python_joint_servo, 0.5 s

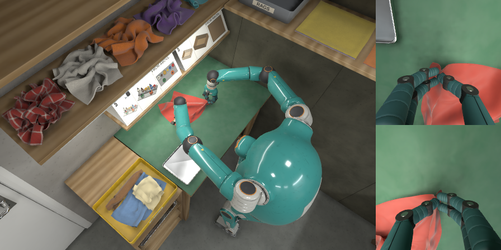R joints 73 55 -69 77 -97 80 33, 539 -275 38, 0 0 -100, -100 -8 0, 0, tips 0 -6 143, 12 5 145, -12 6 145. L joints 91 10 -80 37 -89 76 44, 573 -28 33, 1 -5 -100, 100 -1 1, 0, tips 0 6 145, 12 -7 145, -12 -5 147. Torso joints 479. Base. Camera 41 611 1422, 31 -41 -86, -78 -62 1
right.servo_j([1.275, 0.963, -1.196, 1.349, -1.695, 1.388, 0.570])
right.gripper.move(0.000)
right.move_thumb(0.000, -0.006, 0.143)
right.move_index(0.012, 0.005, 0.145)
right.move_middle(-0.012, 0.006, 0.145)
left.servo_j([1.590, 0.176, -1.404, 0.643, -1.559, 1.319, 0.766])
left.gripper.move(0.000)
left.move_thumb(0.000, 0.006, 0.145)
left.move_index(0.012, -0.007, 0.145)
left.move_middle(-0.012, -0.005, 0.147)
torso.move(0.479)
base.move(0.000, 0.000, 0.000)

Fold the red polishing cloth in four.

right.servo_j([1.284, 1.021, -1.176, 1.444, -1.682, 1.410, 0.659])
right.move_thumb(0.000, 0.004, 0.138)
right.move_index(0.012, -0.003, 0.141)
right.move_middle(-0.012, -0.003, 0.140)
left.servo_j([1.636, 0.253, -1.418, 0.840, -1.567, 1.380, 0.904])
left.move_thumb(0.000, -0.011, 0.136)
left.move_index(0.012, 0.002, 0.141)
left.move_middle(-0.012, 0.010, 0.140)
